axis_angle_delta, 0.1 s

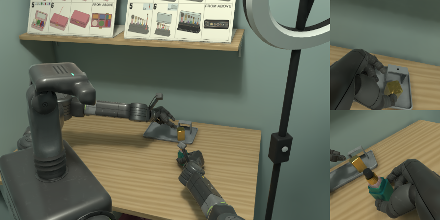R 559 197 828, 0 87 -50, 100 0 0, 16, tips 15 26 124, 15 69 125, 7 45 63, -10 43 55, -22 42 51. L 631 350 896, 61 -36 -70, -51 -86 0, 30, tips 15 -16 124, 15 -78 125, 6 -44 74, -10 -40 66, -21 -39 59. Base. Camera -54 -581 1616, 49 72 -49, 81 -59 -5

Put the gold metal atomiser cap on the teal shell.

right position: 0.0 0.0 -0.2; rotation: -0.71 0.65 -0.26 0.2; gripper: 0.1; thumb: 0.1 2.2 -0.7; index: 0.3 -2.0 -0.6; middle: 0.0 -0.1 0.0; ring: 0.0 0.0 0.0; little: 0.0 0.0 0.0
left position: 0.0 0.0 0.0; rotation: 0.38 0.92 0.08 0.2; gripper: 3.0; thumb: 0.0 0.0 0.0; index: 0.0 0.0 0.0; ring: 0.0 0.0 0.0; little: 0.0 0.0 0.0
base: 0.0 0.0 0.0
